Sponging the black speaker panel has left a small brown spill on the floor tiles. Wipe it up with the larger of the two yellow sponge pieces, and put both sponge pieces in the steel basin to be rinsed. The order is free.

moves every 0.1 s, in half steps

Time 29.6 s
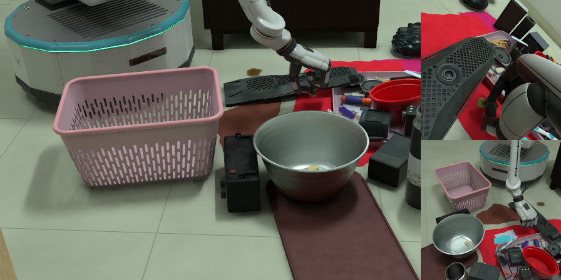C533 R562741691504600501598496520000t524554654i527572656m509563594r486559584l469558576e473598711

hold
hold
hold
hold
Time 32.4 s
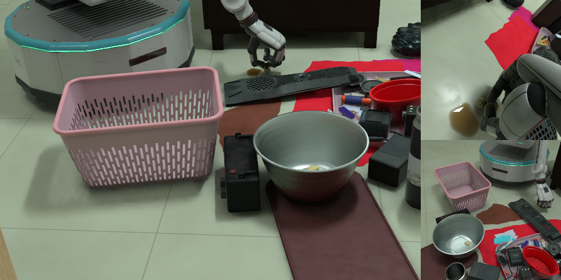C533 R530747750486599501599514499000t524554654i527572656m509563594r486559584l469558576e482578747

R500520500
hold
hold
R500498500500500500500
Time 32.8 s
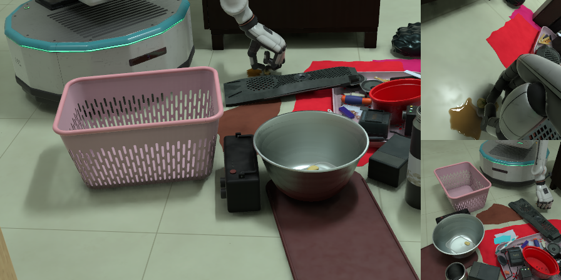C533 R530749750486599501599514499000t524554654i527572656m509563594r486559584l469558576e482581747

R500498500
hold
hold
R497500499
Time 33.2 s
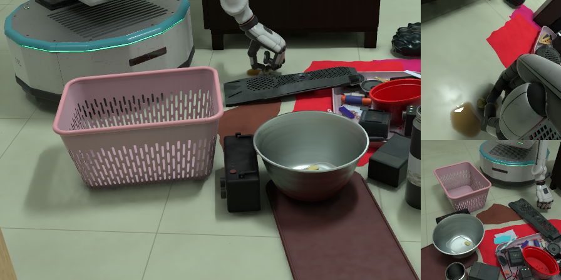C533 R530749750486599501599514499000t524554654i527572656m509563594r486559584l469558576e482581747

R495500498
R495502498
R495502498
R497504499
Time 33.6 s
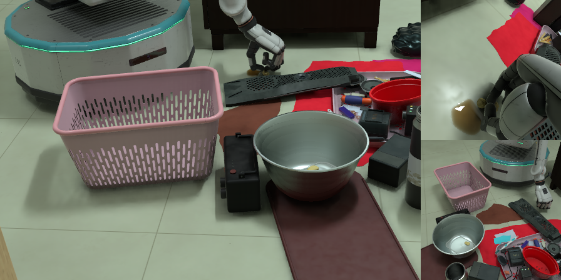C533 R529750750486599501599514499000t524554654i527572656m509563594r486559584l469558576e482581747

R497506499
R500508500
R500506500
R500498500t500503499
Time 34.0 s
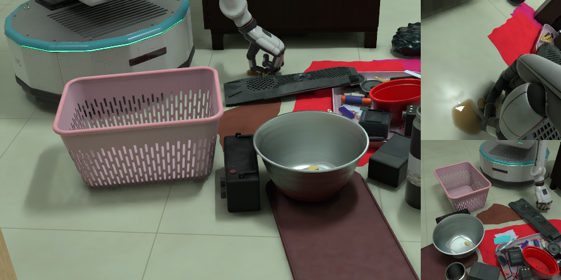C533 R529751750486599501599514499000t524554654i527572656m509563594r486559584l469558576e483583747

hold
hold
hold
hold
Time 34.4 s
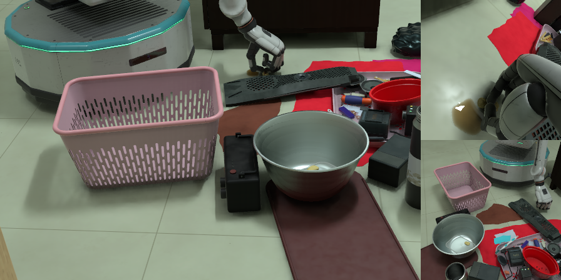C533 R529751750486599501599514499000t524554654i527572656m509563594r486559584l469558576e483583747

hold
hold
R485496501
R470494502
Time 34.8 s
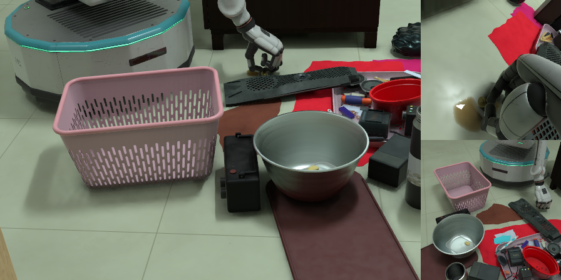C533 R528751750486599501599514499000t524554654i527572656m509563594r486559584l469558576e483582747

R464496500
R464498500
R462498501
R464498500
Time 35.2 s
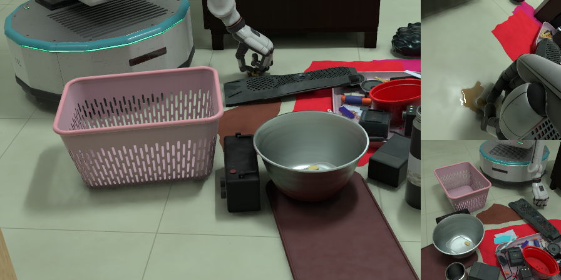C533 R519750750486599501599514499000t524554654i527572656m509563594r486559584l469558576e482580746

R465500502
R466500508
R478498518
R488498530
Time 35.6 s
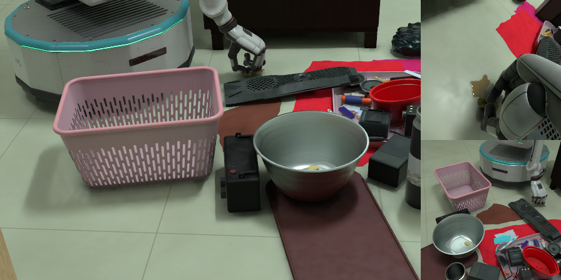C533 R513750752487599501599513499000t524554654i527572656m509563594r486559584l469558576e482580747

R496498536
R500498536
R506498535
R511498530
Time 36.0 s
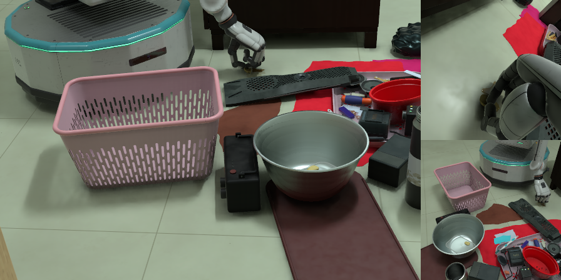C533 R514750760486599500599514499000t524554654i527572656m509563594r486559584l469558576e483580754

R521498519
R532498506
R537498502
R537498502
